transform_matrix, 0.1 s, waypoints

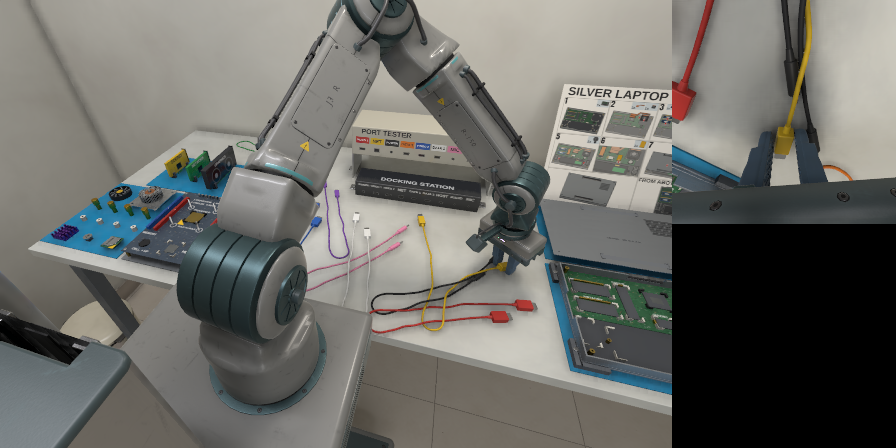R 423 -362 19, 19 -17 -97, 66 75 0, 21. Base. Camera -144 -176 550, 73 24 -64, 29 -96 -3
matrix: -0.723 0.663 0.194 0.423 0.640 0.749 -0.170 -0.362 -0.258 0.001 -0.966 0.019; gripper: 0.021
base: 0.000 0.000 0.000

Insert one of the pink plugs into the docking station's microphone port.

matrix: -0.722 0.664 0.194 0.424 0.640 0.748 -0.176 -0.361 -0.262 -0.003 -0.965 0.028
